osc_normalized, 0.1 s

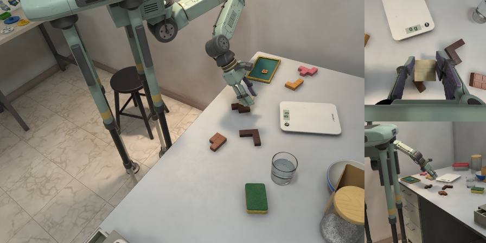R 432 -402 102, 34 -47 -82, -80 -59 0, 49. Base. Camera -55 -1129 872, 18 68 -71, 92 -37 -12

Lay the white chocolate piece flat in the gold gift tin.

[0.148, 0.108, -0.001, 0.009, -0.002, 0.022, 0.26, 0.000, 0.000, 0.000]
